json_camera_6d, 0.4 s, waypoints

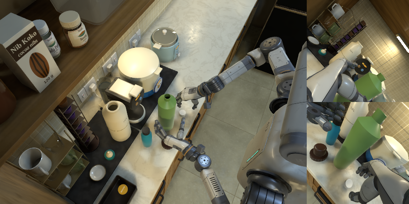R 171 21 1148, 3 54 84, -97 -19 16, 55, tips 15 12 125, 21 82 125, 4 82 125, -13 83 121, -27 85 109. L 73 86 991, -11 -84 54, 99 -10 5, 96, tips 15 13 123, 21 -106 124, 4 -106 125, -13 -107 122, -28 -104 102. Camera 1087, -2 -54 -84
{"right": {"position": [0.171, 0.021, 1.148], "rotation": [-0.251, 0.816, -0.520, -0.967, -0.195, 0.162], "gripper": 0.055, "thumb": [0.015, 0.012, 0.125], "index": [0.021, 0.082, 0.125], "middle": [0.004, 0.082, 0.125], "ring": [-0.013, 0.083, 0.121], "little": [-0.027, 0.085, 0.109]}, "left": {"position": [0.073, 0.086, 0.991], "rotation": [-0.010, -0.537, -0.843, 0.994, -0.095, 0.049], "gripper": 0.096, "thumb": [0.015, 0.013, 0.123], "index": [0.021, -0.106, 0.124], "middle": [0.004, -0.106, 0.125], "ring": [-0.013, -0.107, 0.122], "little": [-0.028, -0.104, 0.102]}}

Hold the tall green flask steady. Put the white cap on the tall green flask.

{"right": {"position": [0.176, 0.043, 1.185], "rotation": [-0.172, 0.831, -0.530, -0.985, -0.130, 0.116], "gripper": 0.055, "thumb": [0.015, 0.011, 0.125], "index": [0.021, 0.082, 0.125], "middle": [0.004, 0.082, 0.125], "ring": [-0.013, 0.083, 0.121], "little": [-0.027, 0.085, 0.109]}, "left": {"position": [0.073, 0.086, 0.991], "rotation": [-0.014, -0.539, -0.842, 0.992, -0.110, 0.054], "gripper": 0.096, "thumb": [0.015, 0.013, 0.123], "index": [0.021, -0.105, 0.124], "middle": [0.004, -0.105, 0.125], "ring": [-0.013, -0.107, 0.122], "little": [-0.028, -0.104, 0.102]}}
